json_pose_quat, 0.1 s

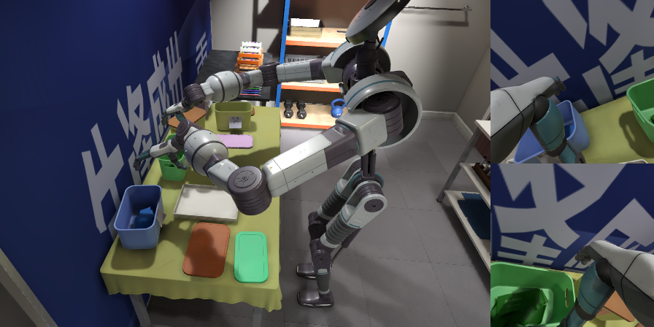R 844 -244 211, 2 -5 -100, 90 -44 4, 119, tips 22 -26 145, 30 141 146, 6 142 147. L 827 86 209, 12 0 -99, -97 -19 -11, 119, tips 21 42 132, 30 -158 132, 5 -158 134. Base. Camera 384 1137 1125, 6 -78 -63, -100 -9 2
{"right": {"position": [0.844, -0.244, 0.211], "rotation": [0.026, 0.849, 0.528, -0.006], "gripper": 0.119, "thumb": [0.022, -0.026, 0.145], "index": [0.030, 0.141, 0.146], "middle": [0.006, 0.142, 0.147]}, "left": {"position": [0.827, 0.086, 0.209], "rotation": [0.037, -0.771, 0.634, -0.045], "gripper": 0.119, "thumb": [0.021, 0.042, 0.132], "index": [0.030, -0.158, 0.132], "middle": [0.005, -0.158, 0.134]}, "base": [0.000, 0.000, 0.000]}

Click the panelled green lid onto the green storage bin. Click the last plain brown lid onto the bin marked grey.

{"right": {"position": [0.837, -0.294, 0.210], "rotation": [0.023, 0.865, 0.502, -0.004], "thumb": [0.022, -0.025, 0.146], "index": [0.030, 0.140, 0.146], "middle": [0.006, 0.142, 0.148]}, "left": {"position": [0.787, 0.110, 0.195], "rotation": [0.034, -0.768, 0.638, -0.041], "thumb": [0.021, 0.031, 0.142], "index": [0.030, -0.147, 0.142], "middle": [0.005, -0.147, 0.144]}}
